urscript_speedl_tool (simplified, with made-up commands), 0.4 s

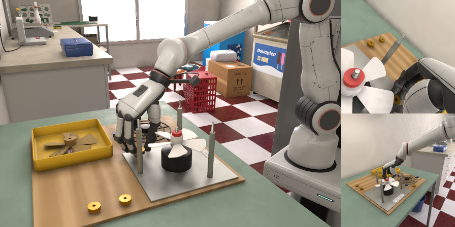R -85 416 773, 0 100 1, -82 0 -57, 20, tips 22 46 176, 34 87 177, 9 87 177, -14 57 94, -30 55 84. Base. Camera 1272, 0 37 93, 100 0 0

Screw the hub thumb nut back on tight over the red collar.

speedl(in_tool([0.001, 0.001, -0.039, 0.00, 0.01, -0.02]), a=5)
rq_move(254)
set_thumb([0.007, 0.047, -0.021])
set_index([-0.006, -0.024, -0.008])
set_middle([0.001, -0.023, -0.013])
set_ring([0.000, 0.000, -0.014])
set_little([0.004, 0.002, -0.014])
set_base([0.000, 0.000, 0.000])
